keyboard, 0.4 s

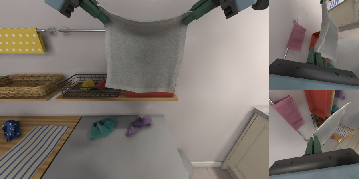R 153 -54 361, -61 51 60, 2 77 -64, 3. L -89 -57 358, 62 50 60, 0 77 -64, 3. Base. Head 0 26. Camera 619, 0 44 90, 100 0 0

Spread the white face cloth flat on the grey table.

R> x3 L> x1 B -5 -56 0.0
